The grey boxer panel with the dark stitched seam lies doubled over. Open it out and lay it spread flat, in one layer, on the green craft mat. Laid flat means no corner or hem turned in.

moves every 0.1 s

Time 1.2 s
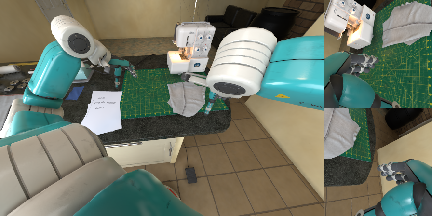C550 R535554296500600500563500578063t510492581i514569582m503570583r492570580l481569568e562512245 L472555324500600500437500422063t510508581i514431582m503430583r492430580l481431568e429551281

R500499498 L500499498
R500502498 L500502498e502504502
R500509498e500512502 L500508498e504514503
R500517498e501521503 L500516498e506524505
R501523499e501526503 L501523499e507530504
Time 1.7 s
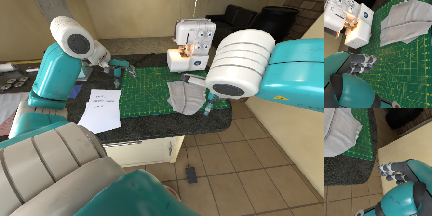C550 R535554296500600500563500578063t510492581i514569582m503570583r492570580l481569568e563513245 L471555324500600500437500422063t510508581i514431582m503430583r492430580l481431568e431554282

R501527499e502528504 L500527499e507532502
R500525498e501526503 L500525498e506529501
R500521497e501523502 L500521498e505525503
R500519498e501522502 L500519498e504524504
R500518498e500522502 L500517498e504523505
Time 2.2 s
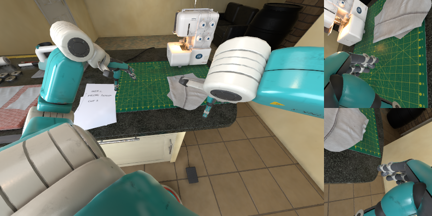C550 R534555295500600500563500578063t510492581i514569582m503570583r492570580l481569568e563513245 L471557323500600500437500422063t510508581i514431582m503430583r492430580l481431568e433556282

R500512498e500519502 L500512498e504519506
Le503510505
hold
hold
hold
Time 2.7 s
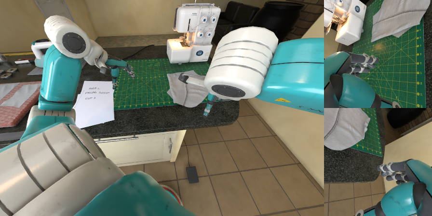C550 R534553295500600500563500578063t510492581i514569582m503570583r492570580l481569568e563514245 L470555322500600500437500422063t510508581i514431582m503430583r492430580l481431568e434558283

L500500498
Lt500498501i500502501m500502500r500502500l500502501
L506502503498498497500t500488501i500512501m500512500r500512500l500509504
L514505509496494493500r500512500e499494503
L521507513494492490500t500488500i500511500m500512500r500512500l500507503
L524509516493491488500t500491499i500508499m500512500r500512500l500513501
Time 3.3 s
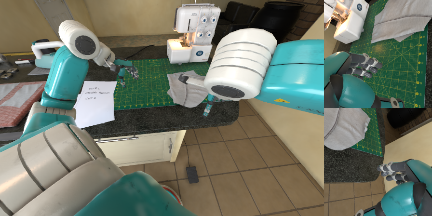C550 R534553295500600500563500578063t510492581i514569582m503570583r492570580l481569568e563514245 L476557326509599494443500418044t510496583i514443583m503442583r492442580l482440571e434556285

L524509517493490487500t500490500i500510500m500512500r500512500l500514501
L524509517493490487500t500487500i500511500m500512500r500512500l500512500
L526508516495489491500i500510500m500506500r500505500l500506500
L527508516498488498500t501486497i500507498m500504499r500505500l500504500
L526509515500487504500t500496500i500505500m500504500r500504500l500504500e513484519
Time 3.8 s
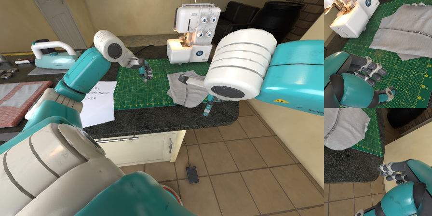C550 R534553295500600500563500578063t510492581i514569582m503570583r492570580l481569568e563514245 L490562335527596487459499409014t510480582i514457583m503456583r492455580l482455572e437551291

L524510515502486508500t501487496i500508498m500505499e524497520
L524510514504486510500t499504501i500499501m500501500
L525511513504487510500t500503501i500499500m500501500
L523513512503487511500i500497501
L521516511502486511500
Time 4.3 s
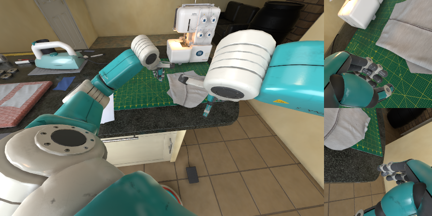C550 R534554295500600500563500578063t510492581i514569582m503570583r492570580l481569568e562514245 L502568344512599497484499401010t510479582i514459583m503459583r492459580l482458572e453553300

L518521509501487511500
L516526507500487512500
L512528506500488511500
L509526504500489509500
L505517501500493506500
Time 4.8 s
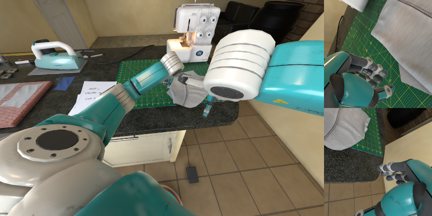C550 R533554294500600500563500578063t510492581i514569582m503570583r492570580l481569568e562514245 L509582349493600497507498400010t510479582i514459583m503459583r492459580l482458572e469557301

L502506499500497503500
hold
hold
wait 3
L500499497
L500499496
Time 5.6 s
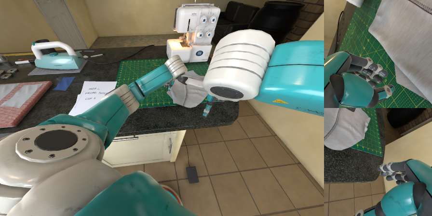C550 R533554295500600500563500578063t510492581i514569582m503570583r492570580l481569568e562514245 L510583349490599497510498400010t510479582i514459583m503459583r492459580l482458572e471558301

hold
hold
hold
L500500498
L501502498
L501503498
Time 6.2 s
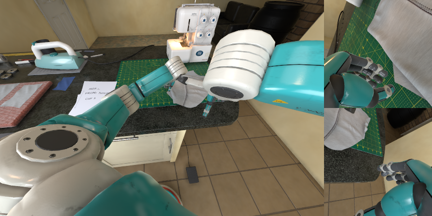C550 R533554295500600500563500578063t510492581i514569582m503570583r492570580l481569568e562514245 L510584349490599497510498400010t510479582i514459583m503459583r492459580l482458572e471558301

L501504497
L501504497
L502504498
L502504498
L501504498
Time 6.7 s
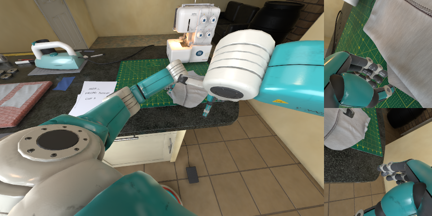C550 R533554295500600500563500578063t510492581i514569582m503570583r492570580l481569568e562514245 L511587348490599497510498400010t510479582i514459583m503459583r492459580l482458572e472559300

L500504498
L500504498
L500505498
L500505498
L500504498
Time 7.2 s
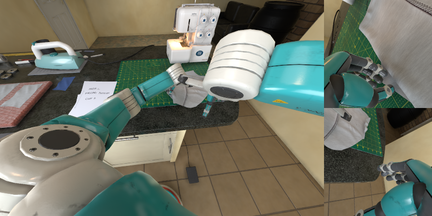C550 R533554295500600500563500578063t510492581i514569582m503570583r492570580l481569568e562514245 L511590348490599497509498400010t510479582i514459583m503459583r492459580l482458572e472560300

L500504498
L499504498
L500499498
hold
L500500498
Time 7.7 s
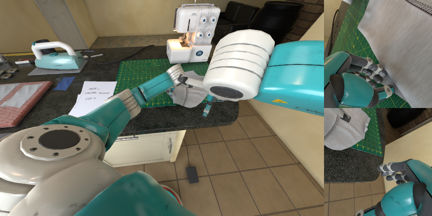C550 R533554295500600500563500578063t510492581i514569582m503570583r492570580l481569568e562514245 L511591348490599497510498400010t510479582i514459583m503459583r492459580l482458572e472561300

hold
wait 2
L499500498
L494500497500497501500
L486500495500494502500
L480500494499492502500
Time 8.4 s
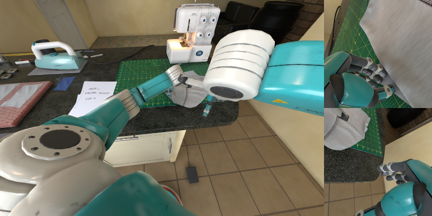C550 R533554295500600500563500578063t510492581i514569582m503570583r492570580l481569568e562514245 L510591348489599497512498401010t510479582i514459583m503459583r492459580l482458572e470561300

L476500494499491502500
L475500494499490502500
L475500494499490503500
L476500493499490503500
L476500493499490502500
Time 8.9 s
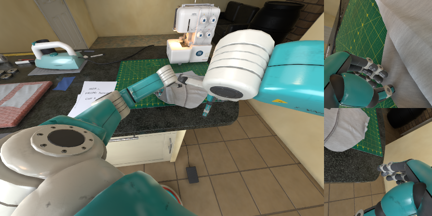C550 R533554295500600500563500578063t510492581i514569582m503570583r492570580l481569568e562514245 L496591346486599493531498405010t510479582i514460582m503459583r492459580l482458572e463561299

L475500494499489502500i500498501
L475500494499489503500
L476500494499490503500i500497501
L478500494500491502500
L486500495500494501500i500496501
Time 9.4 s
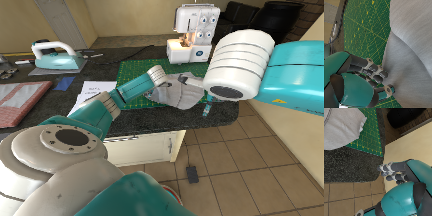C550 R533554295500600500563500578063t510492581i514569582m503570583r492570580l481569568e562514245 L484591343484598489547498412010t510479582i514461583m503459583r492459580l482458572e456561297

hold
Li500496501
hold
Li500496501
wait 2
L498493504500503501500t500502500i500493501m500498500r500498500l500498500
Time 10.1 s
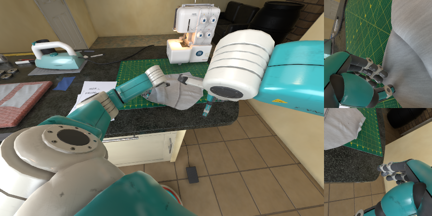C550 R533554295500600500563500578063t510492581i514569582m503570583r492570580l481569568e562514245 L483590343484598489549498413010t510479582i514459583m503459583r492459580l482458572e455560297

L497486509500506501500
L498486511500510500500i500498500m500498500l500498500
L500491511500512498500i500502499
L501495513501514498500i500503499
L502496515501516498500
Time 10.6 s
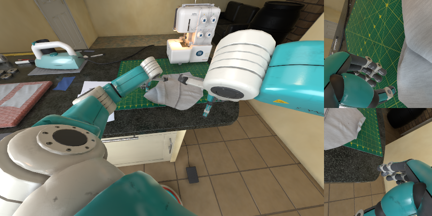C550 R533554295500600500563500578063t510492581i514569582m503570583r492570580l481569568e562514245 L482586350483598492533498406015t510481582i514456583m503457583r492457580l482456572e454557298

L502497516501517498500i500501500
L502498517501517497500
L502498517501517497500
L502498517501517498500
L501498516501516498500
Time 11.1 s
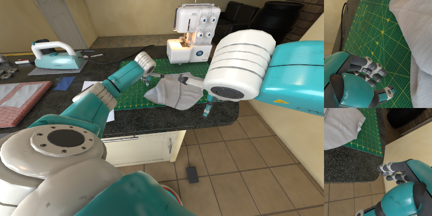C550 R533554294500600500563500578063t510492581i514569582m503570583r492570580l481569568e562514245 L484585361486599498499498400014t510481582i514457583m503457583r492457580l482456572e455555300

L502498516501516497500
L502498516501517497500
L502498515501515498500
L501498508501509499500
hold
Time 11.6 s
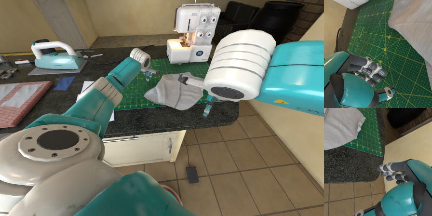C550 R533554294500600500563500578063t510492581i514569582m503570583r492570580l481569568e562514245 L485585368490599502476499403014t510481582i514457583m503457583r492457580l482456572e459553302

hold
hold
L500499498
L501499498500501500500
L508502499501506500500
L516504501502511500500
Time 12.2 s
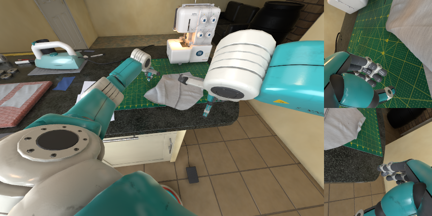C550 R533554294500600500563500578063t510492581i514569582m503570583r492570580l481569568e562514245 L486585369490599503472500404014t510481582i514457583m503457583r492457580l482456572e460553302

L521506502502514499500
L522506501501515499500
L521505499501514500500
L520504497500512500500
L516503492499507501500
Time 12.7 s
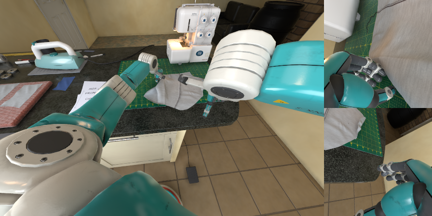C550 R533554294500600500563500578063t510492581i514569582m503570583r492570580l481569568e562514245 L497589370492599507450502414014t510481582i514457583m503457583r492457580l482456572e469552303

L513502487498502502500
L509502486498500501500
L505502489498500501500
L502502493
L500502497499499500500
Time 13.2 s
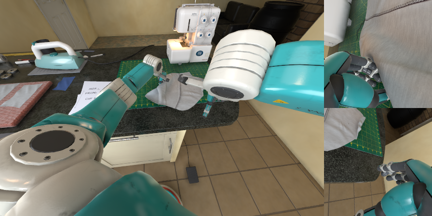C550 R533554294500600500563500578063t510492581i514569582m503570583r492570580l481569568e562514245 L501590366490599504448498415014t510481582i514457583m503457583r492457580l482456572e469554303

L495501501500496499500
L490500504501493500500
L483500506503489500500
L479500507506486499500
L476500506507485499500
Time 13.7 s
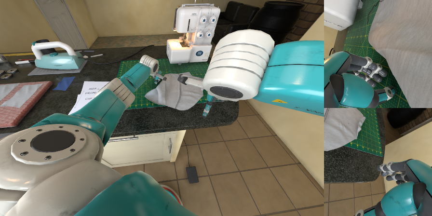C550 R533554295500600500563500578063t510492581i514569582m503570583r492570580l481569568e562514245 L494591371491599507464503407014t510481582i514458583m503457583r492457580l482456572e468554303

L475499506507485499500
L475499506506484499500i500499500
L474499507507484498500t498501500
L474499506507484498500t497501500
L473499505507484499500
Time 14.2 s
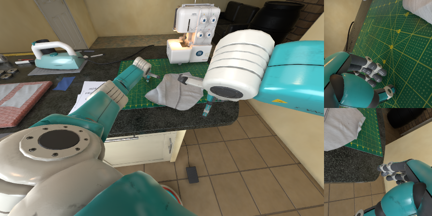C550 R533554295500600500563500578063t510492581i514569582m503570583r492570580l481569568e562514245 L481590375490598516491515402013t511480582i514457583m503457583r492457580l482456572e463555302

L472499504507485499500
L472499503506487500500t498502500
L472499501505490501500
L472499501504492501500
L471499500504492500500t499503501
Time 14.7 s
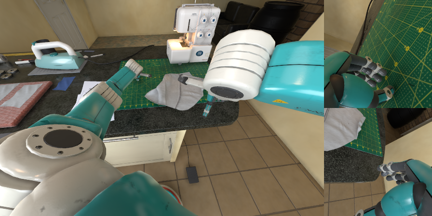C550 R533554295500600500563500578063t510492581i514569582m503570583r492570580l481569568e562514245 L467590378487597522511524403014t510480582i514457583m503457583r492457580l482456572e459555301

L472499499504492501500
L471499498504492501500
L472499498504493501500
L472500499504493501500
L475500498503494500500
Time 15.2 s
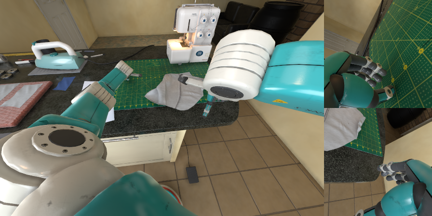C550 R533554295500600500563500578063t510492581i514569582m503570583r492570580l481569568e562514245 L453590379483595526522530407014t510480582i514457583m503457583r492457580l482456572e454555300

L484500498502496500500
hold
Lt498504501
hold
hold
L505491494e493497499
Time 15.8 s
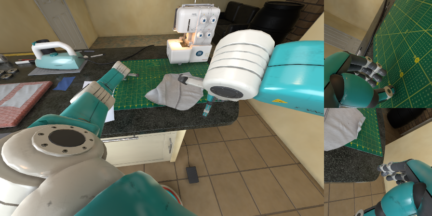C550 R533554295500600500563500578063t510492581i514569582m503570583r492570580l481569568e562514245 L449590379482594527526531409013t510480582i514457583m503457583r492457580l482456572e454554300

L510483492
L514482489498505500500t500500499
L517485487496509500500t501498499
L520489486494513500500
L522492485493515499500
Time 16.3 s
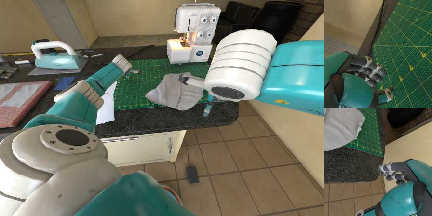C550 R534554294500600500563500578063t510492581i514569582m503570583r492570580l481569568e563514245 L457583375485596524515526405015t509482582i514457583m503457583r492457580l482456572e447552297

L523495484492515499500
L524496484492515499500
L524498484493516500500
L525500484493516500500
L526501483493515501500
